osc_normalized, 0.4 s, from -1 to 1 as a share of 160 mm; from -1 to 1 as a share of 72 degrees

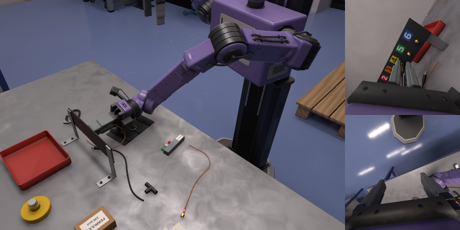R 393 -160 282, 0 0 -100, 0 100 0, 94. L 737 99 78, 97 24 -1, 7 -31 -95, 14. Base. Camera 826 745 623, -38 -68 -63, -87 49 -1

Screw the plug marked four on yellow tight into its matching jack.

[0.000, 0.000, 0.000, 0.000, 0.000, 0.000, -1.00, 0.002, 0.000, 0.000, -0.647, -0.156, 0.002, 0.70, 0.000, 0.000, 0.000]
